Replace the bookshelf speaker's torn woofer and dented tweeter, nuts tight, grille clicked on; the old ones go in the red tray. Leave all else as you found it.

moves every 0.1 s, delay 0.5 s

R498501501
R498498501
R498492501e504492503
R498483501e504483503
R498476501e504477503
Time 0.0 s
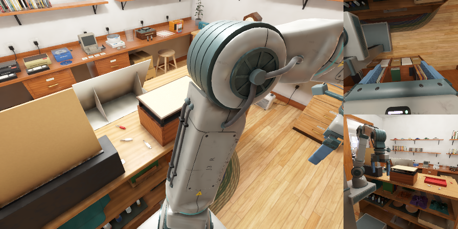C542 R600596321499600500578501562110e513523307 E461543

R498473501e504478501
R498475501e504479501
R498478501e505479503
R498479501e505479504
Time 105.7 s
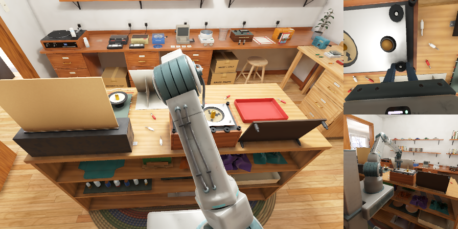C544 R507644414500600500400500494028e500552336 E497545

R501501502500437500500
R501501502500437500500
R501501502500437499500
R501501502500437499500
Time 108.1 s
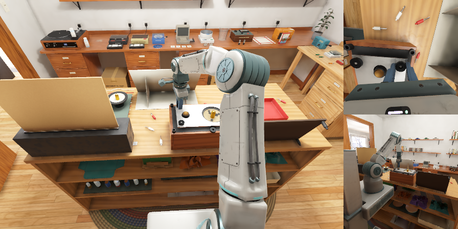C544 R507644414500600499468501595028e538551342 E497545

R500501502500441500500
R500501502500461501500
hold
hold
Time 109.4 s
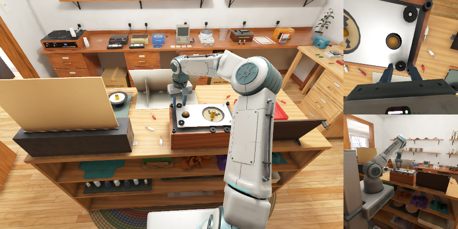C544 R507643415501600499404500471042e551559345 E497545

R501502502500563500500
R501502502500563500500
R501501501500563500500
R501501501499563501500
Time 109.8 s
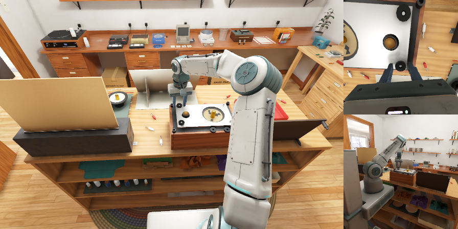C544 R507643415500600500400500491042e550557345 E497545

R501501502500563501500
R501502502500563500500
R501501501500563500500
R501501501499563500500
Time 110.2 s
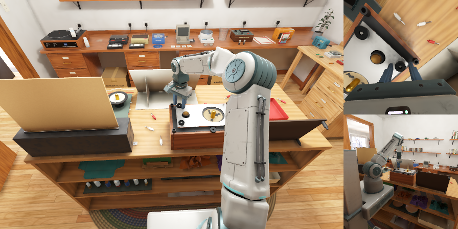C544 R507644415500600500428500570042e543553343 E497545

R501501501499563501500
R501502502500563500500e487492492
R501502501500563500500
R501502501500563500500
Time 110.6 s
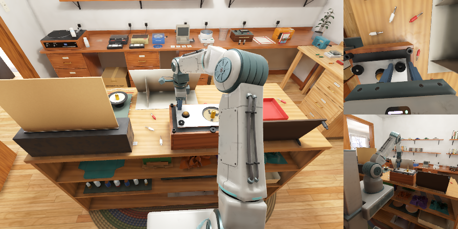C544 R507644415500600500507500600042e536550341 E497545

R501501502500563501500
R501501502500562501500
R501502502500562501500
R501502501499563500500
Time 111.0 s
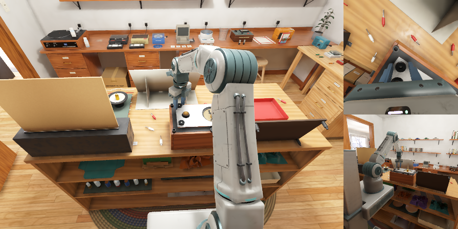C544 R507644414500600500581500559042e529549340 E497545

R501502501499563500500
R501501501500563500500
R501502501500563500500
R501502501500563501500
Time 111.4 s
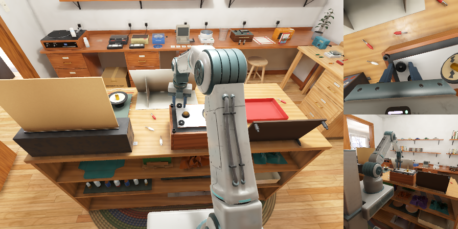C544 R507644414500600500597500476042e523548339 E497545

R501502502500563501500
R502502501500563500500
R501501501500563500500
R501501501500563500500
